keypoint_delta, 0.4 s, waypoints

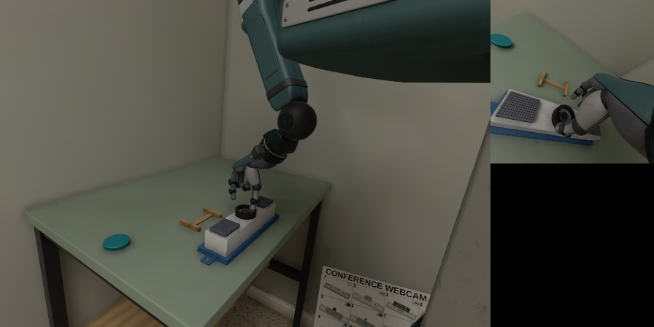R 13 246 560, -4 100 -4, -62 1 78, 40, tips 15 9 124, 16 84 126, 6 44 74. Base. Camera 1133, 2 26 96, 100 -8 0

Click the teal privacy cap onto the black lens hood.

R415498474516500504490500491t500498500i499502500m500500500 B500500500
